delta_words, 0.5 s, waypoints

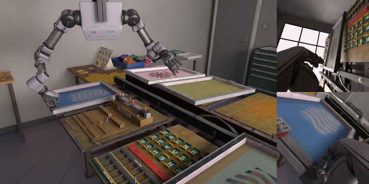R -583 631 1348, 0 100 -1, 70 0 72, 4, tips 15 33 108, 22 60 110, 5 44 74, -11 40 66, -27 37 59. L 236 385 1335, 62 74 -28, 13 26 96, 96, tips 15 12 123, 26 -105 124, 5 -106 125, -16 -106 122, -40 -102 103. Base. Camera 668, 0 36 93, 100 0 0

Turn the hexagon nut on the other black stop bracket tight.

R left 2 away 1 cw 5 close 4t500505500i500495500m500500500r500500500l500500500 L right 0 tipaway 0 B500500500
